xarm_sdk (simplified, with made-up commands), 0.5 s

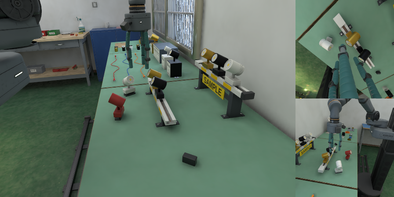R 473 429 167, -2 -1 -100, 100 8 -2, 66. Camera 411 -356 382, 10 90 -44, 99 -13 -5
arm.set_servo_cartesian([473.3, 428.9, 166.6, -179.0, 0.4, 94.8])
arm.set_gripper_position(436)

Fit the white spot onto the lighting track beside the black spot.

arm.set_servo_cartesian([440.9, 467.7, 170.3, -179.5, -0.1, 128.3])
